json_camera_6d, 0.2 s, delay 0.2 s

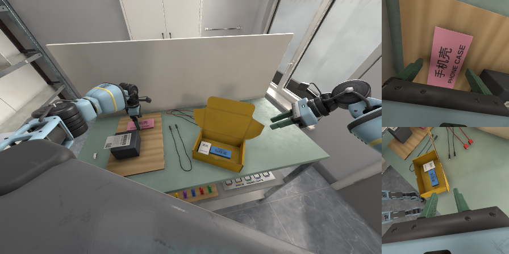R 340 -17 519, -59 36 73, 46 -59 66, 39. L -314 -33 779, -1 71 70, 21 69 -69, 104. Base. Camera 1425, 0 -70 -71
{"right": {"position": [0.340, -0.017, 0.519], "rotation": [-0.666, -0.724, -0.181, 0.461, -0.589, 0.664], "gripper": 0.039}, "left": {"position": [-0.314, -0.033, 0.779], "rotation": [0.979, -0.134, 0.156, 0.205, 0.689, -0.695], "gripper": 0.104}, "base": [0.000, 0.000, 0.000]}

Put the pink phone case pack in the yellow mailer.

{"right": {"position": [0.340, -0.017, 0.519], "rotation": [-0.666, -0.724, -0.181, 0.461, -0.590, 0.664], "gripper": 0.039}, "left": {"position": [-0.313, -0.023, 0.790], "rotation": [0.979, -0.134, 0.155, 0.205, 0.691, -0.694], "gripper": 0.104}, "base": [0.000, 0.000, 0.000]}
